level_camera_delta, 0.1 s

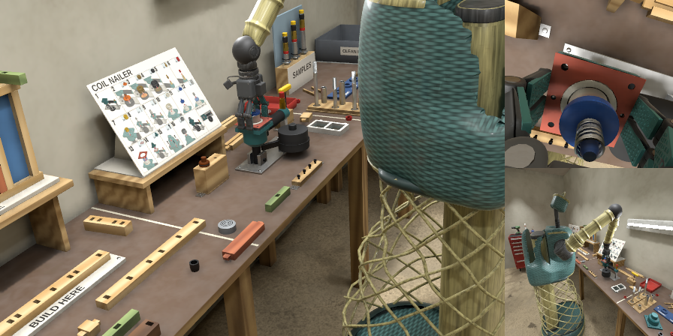R -60 690 1851, 0 100 1, 49 -1 87, 89. Base. Camera 845, -4 42 91, 100 9 0

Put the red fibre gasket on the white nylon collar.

R500502500500500500497 B500500500
